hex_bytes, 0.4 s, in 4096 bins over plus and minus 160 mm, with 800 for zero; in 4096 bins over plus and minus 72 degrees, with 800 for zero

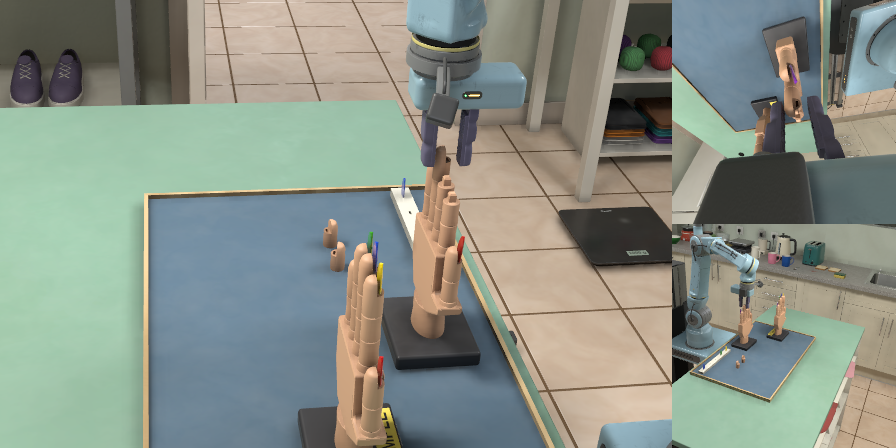R 118 459 920, 1 100 -1, 99 0 13, 24. Camera 688, 2 51 86, 100 -5 0

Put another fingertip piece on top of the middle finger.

86F7C568E7FE8026BAAAC
